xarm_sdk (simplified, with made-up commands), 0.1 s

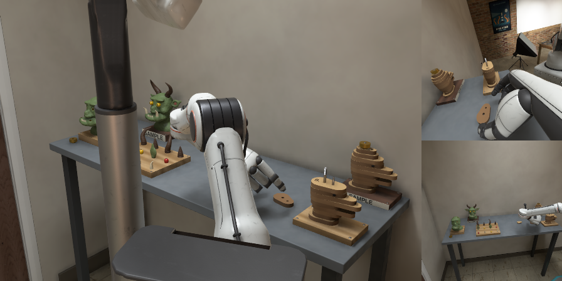R 660 94 941, 51 -51 -69, -70 -71 0, 57, tips 21 13 177, 21 120 178, 9 62 105, -14 57 94, -30 56 85. Base. Camera -558 -133 1513, 89 30 -35, 31 -95 -1
arm.set_servo_cartesian([660.0, 93.8, 940.7, 179.7, -46.1, -44.4])
arm.set_gripper_position(355)
arm.move_thumb(21.3, 12.8, 176.7)
arm.move_index(21.0, 120.4, 178.0)
arm.move_middle(8.8, 61.6, 105.5)
arm.move_ring(-14.1, 56.7, 94.1)
arm.move_little(-30.2, 55.6, 85.0)
base.move(0.0, 0.0, 0.0)

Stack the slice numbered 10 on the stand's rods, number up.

arm.set_servo_cartesian([663.0, 88.0, 936.8, 178.7, -45.7, -43.7])
arm.set_gripper_position(357)
arm.move_thumb(21.5, 12.4, 176.5)
arm.move_middle(9.2, 61.8, 104.9)
arm.move_little(-29.3, 55.7, 84.6)
base.move(0.1, 0.0, 0.0)
